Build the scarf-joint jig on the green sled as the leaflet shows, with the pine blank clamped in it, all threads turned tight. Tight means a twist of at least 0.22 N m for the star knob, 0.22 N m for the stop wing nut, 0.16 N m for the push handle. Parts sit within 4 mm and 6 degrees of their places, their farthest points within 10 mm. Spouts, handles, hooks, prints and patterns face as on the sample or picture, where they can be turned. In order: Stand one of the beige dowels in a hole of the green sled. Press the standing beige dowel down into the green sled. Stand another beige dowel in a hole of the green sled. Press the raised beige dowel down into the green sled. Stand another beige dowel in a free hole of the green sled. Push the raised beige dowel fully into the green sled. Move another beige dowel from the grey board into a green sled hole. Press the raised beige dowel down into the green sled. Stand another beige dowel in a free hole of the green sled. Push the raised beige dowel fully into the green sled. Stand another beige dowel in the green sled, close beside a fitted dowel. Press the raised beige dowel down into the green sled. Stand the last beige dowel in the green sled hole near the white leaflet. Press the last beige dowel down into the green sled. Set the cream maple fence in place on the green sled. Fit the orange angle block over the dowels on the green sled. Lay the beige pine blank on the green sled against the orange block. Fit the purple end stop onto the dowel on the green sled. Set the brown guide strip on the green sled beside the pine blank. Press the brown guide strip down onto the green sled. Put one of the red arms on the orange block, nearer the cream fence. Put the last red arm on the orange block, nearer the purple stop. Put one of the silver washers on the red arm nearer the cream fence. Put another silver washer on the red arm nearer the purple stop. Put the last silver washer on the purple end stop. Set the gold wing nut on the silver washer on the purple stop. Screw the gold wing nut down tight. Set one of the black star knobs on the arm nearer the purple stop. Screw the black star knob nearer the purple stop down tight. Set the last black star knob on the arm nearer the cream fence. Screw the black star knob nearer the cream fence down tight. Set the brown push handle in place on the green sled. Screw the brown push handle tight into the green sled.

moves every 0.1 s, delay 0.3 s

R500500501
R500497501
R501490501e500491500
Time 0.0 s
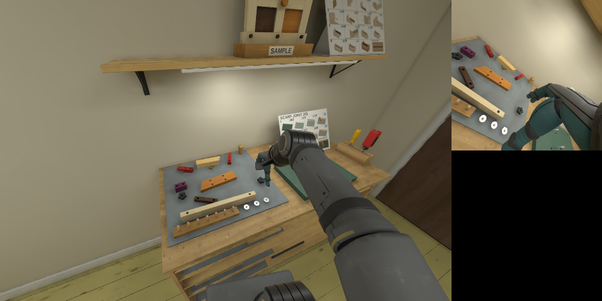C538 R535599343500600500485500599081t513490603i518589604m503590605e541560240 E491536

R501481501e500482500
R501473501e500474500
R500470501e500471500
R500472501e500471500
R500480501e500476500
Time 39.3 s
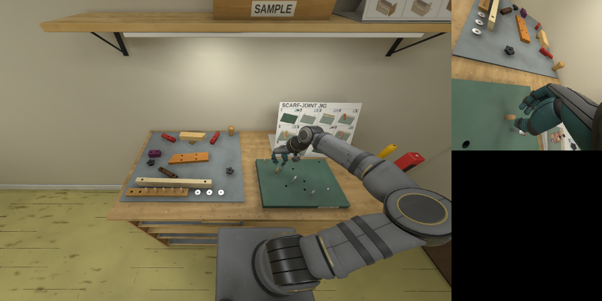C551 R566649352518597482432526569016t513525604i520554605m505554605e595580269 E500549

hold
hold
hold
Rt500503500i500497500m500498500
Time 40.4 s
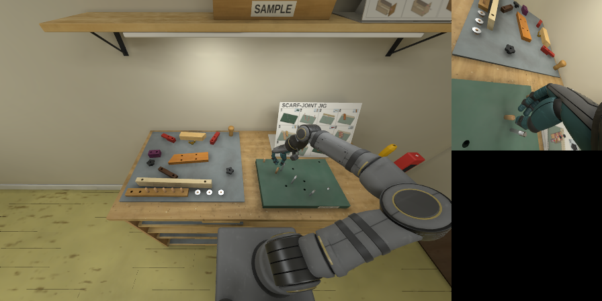C551 R566649352519596480432528568007t513530604i520549605m505550605e594580271 E500549

Rt500504500m500495500
Rt500504499i499497499m500499500
Rt500509497i498495498m499497498
Rt500507498i498497499m500498499
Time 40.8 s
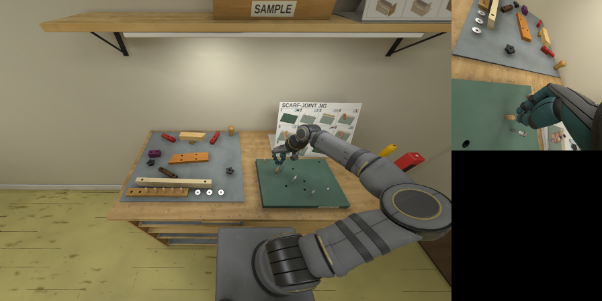C551 R566649352519596480432528568000t513534605i521543606m506545605e594580271 E500549

Rt500504498i499498499m500498499
Rt501504499
Rt501503499
R500502500t501504499
R501507498
R501512496
R501514496
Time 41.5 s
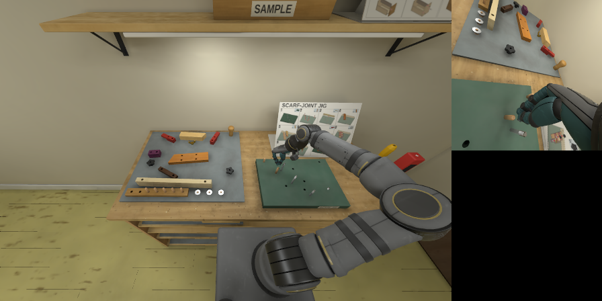C551 R566649352519596480432528568000t513536604i520542605m506543605e594580271 E500549

R500513497
R500510499
R500508500
R500506500
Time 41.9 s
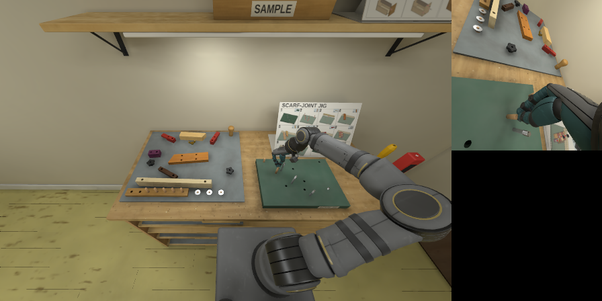C551 R566652351519596480432528568000t513536604i520542605m506543605e594580271 E500549

R500507500
R500509500t501510496i498495498m500498499
R500512500t501515494i498492497m499496499
R500515500i498491497
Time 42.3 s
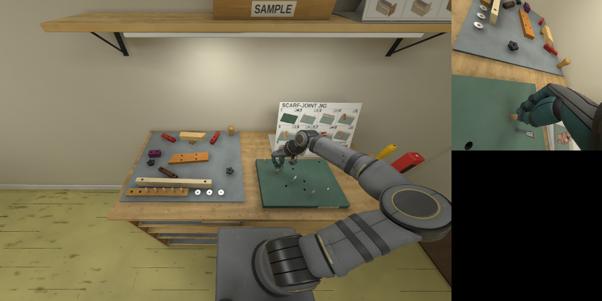C551 R566654351519596480432528568000t513536605i520542605m505542604e594581271 E500549

R500516500i498492497
R500518499
R501519499
R501520499
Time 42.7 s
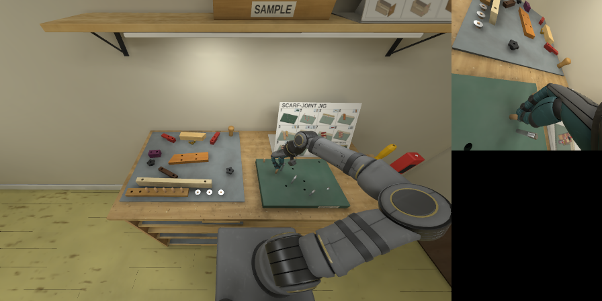C551 R566655352519596481432527568000t512536604i521540605m504539602e594581272 E500549

R501519499
R501517499
R501515499
hold
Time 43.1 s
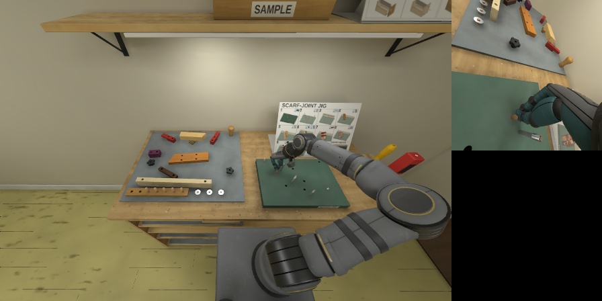C551 R566658352519596481432527568000t512536604i521539604m504538602e595582273 E500549

hold
R501511499t502514495i497495498m500500501
R501506499t501507497i499500500m500505502
R502503499t501496499i500509501m501512503
R501499500t501489500i501515501m501517503
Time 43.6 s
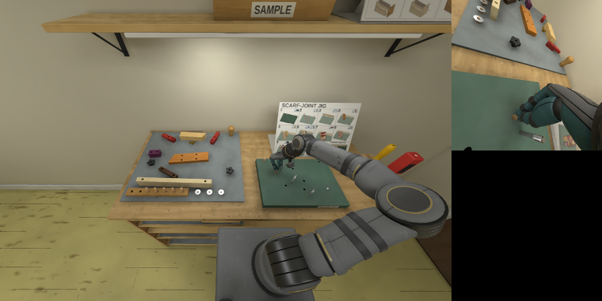C550 R566659352520596481433527569000t512536604i520539604m504537602e595582274 E500549

R501496500t500487501i501514501e502501497
R500492500500500500500t500486501i500509500m501514504e502500497
R498484500t500492501m500505501
R492478500t500498500m500501500
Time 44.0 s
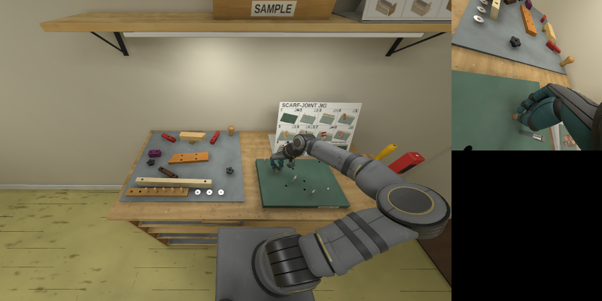C551 R566659351519596480432528568004t513532603i520548605m505548604e594582273 E500549

R474477499t500501500
R454479498500499501500
R438486498501498501500
R429492497502497502500t500501500
